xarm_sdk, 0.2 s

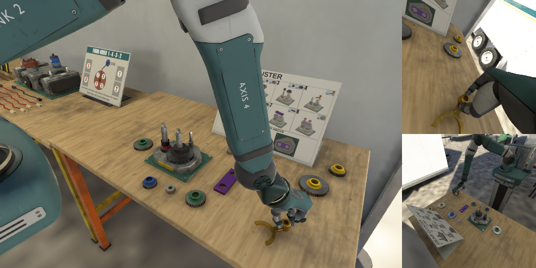R 507 -326 44, 1 1 -100, 78 -63 0, 9, tips 15 29 124, 15 63 125, 6 44 65. Base. Camera 105 -408 529, 63 57 -53, 66 -75 -2
arm.set_servo_cartesian([506.6, -325.6, 43.6, 179.9, -0.8, 51.3])
arm.set_gripper_position(83)
arm.move_thumb(14.9, 28.9, 123.9)
arm.move_index(15.4, 62.5, 125.0)
arm.move_middle(6.4, 43.9, 65.4)
base.move(0.0, 0.0, 0.0)

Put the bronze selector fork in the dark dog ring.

arm.set_servo_cartesian([520.1, -287.8, 73.5, 179.9, -0.8, 55.3])
arm.set_gripper_position(0)
arm.move_thumb(15.9, 37.9, 121.9)
arm.move_index(16.4, 55.5, 123.0)
arm.move_middle(6.4, 45.0, 64.0)
